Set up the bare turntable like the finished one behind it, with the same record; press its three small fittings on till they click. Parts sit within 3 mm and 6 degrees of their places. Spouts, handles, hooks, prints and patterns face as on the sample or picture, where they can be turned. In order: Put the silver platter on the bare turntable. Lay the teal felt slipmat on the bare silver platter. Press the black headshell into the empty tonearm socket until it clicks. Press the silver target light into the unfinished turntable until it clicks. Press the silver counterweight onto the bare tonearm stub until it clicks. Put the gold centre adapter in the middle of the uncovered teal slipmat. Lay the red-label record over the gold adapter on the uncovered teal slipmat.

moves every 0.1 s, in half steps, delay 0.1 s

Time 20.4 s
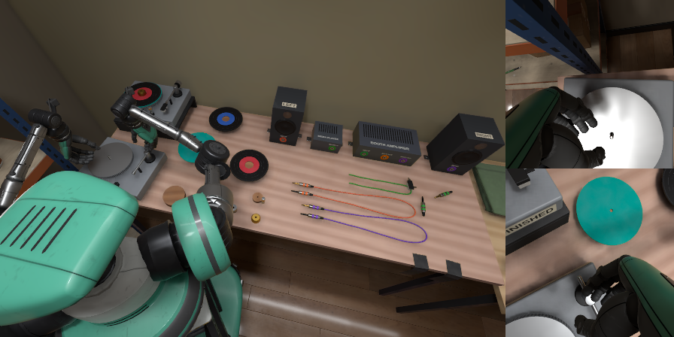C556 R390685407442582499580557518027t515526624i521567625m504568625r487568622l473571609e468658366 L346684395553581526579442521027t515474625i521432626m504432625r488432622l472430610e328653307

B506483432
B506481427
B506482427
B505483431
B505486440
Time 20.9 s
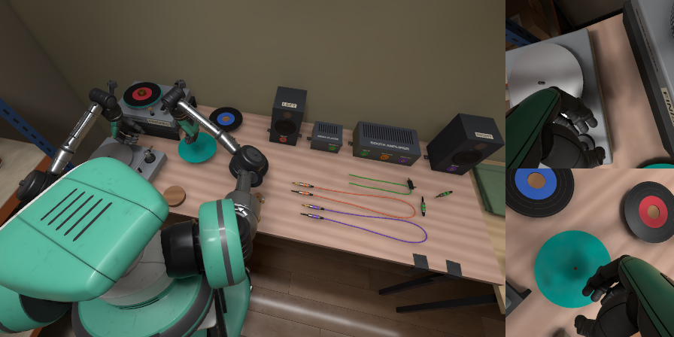C556 R432686418443581512582557498027t515526624i521567625m504568625r487568622l473571609e498658359 L387684417557581512582442502027t515474625i521432626m504432625r488432622l472430610e348653336

B504489452
B503492467
B501496484
hold
hold
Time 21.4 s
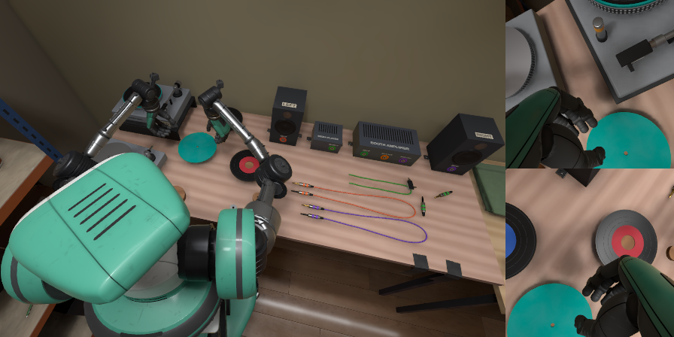C556 R460686419445581521580558486027t515526624i521567625m504568625r487568622l473571609e515658351 L415684425558581503581442490027t515474625i521432626m504432625r488432622l472430610e363653350

hold
hold
hold
hold
hold
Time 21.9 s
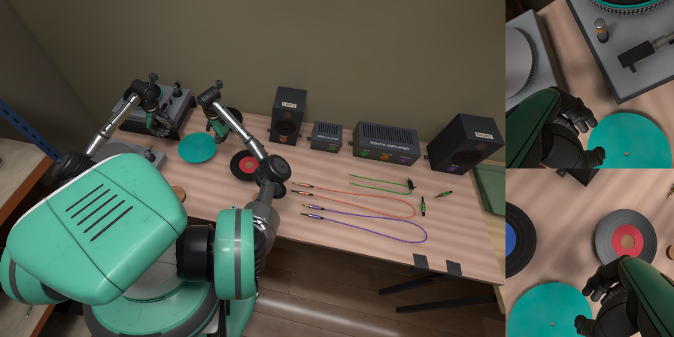C556 R459686419446581521581557486027t515526624i521567625m504568625r487568622l473571609e515658351 L414684425558581504581442490027t515474625i521432626m504432625r488432622l472430610e363653350

hold
R500512502 L500512502
R500528506 L502528504
R500552512 L504552508
R500570516 L506570512
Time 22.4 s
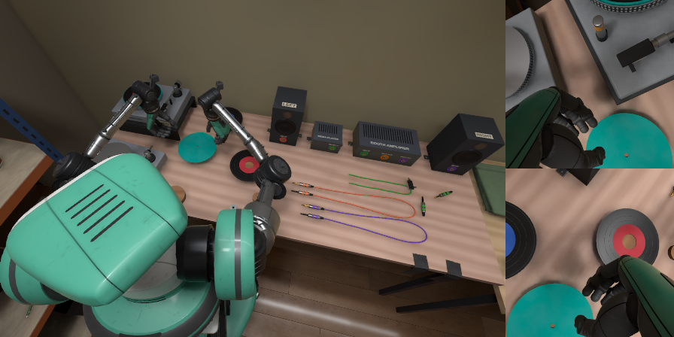C556 R459688419446581521581557486027t515526624i521567625m504568625r487568622l473571609e515659351 L415687425558581504581442490027t515474625i521432626m504432625r488432622l472430610e363654350

R498582516 L504580514
R498580516 L502578512
R498562512 L502560508
R500542506500500500500 L502538504
R500518502 L500516500
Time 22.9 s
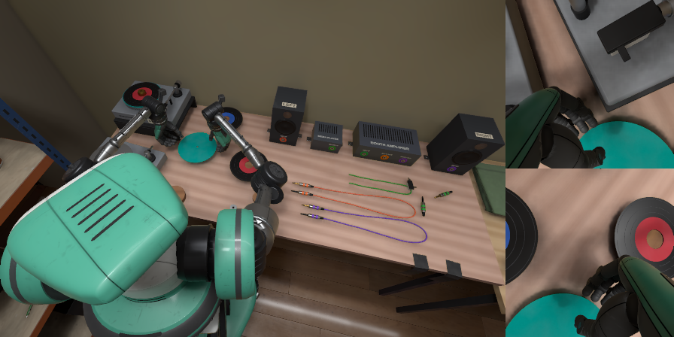C556 R459707424446581520581557486027t515526624i521567625m504568625r487568622l473571609e512665349 L416705428559581503581442490027t515474625i521432626m504432625r488432622l472430610e367660349

L500506498
hold
hold
R500508498 L500508502
R498518498 L500518502
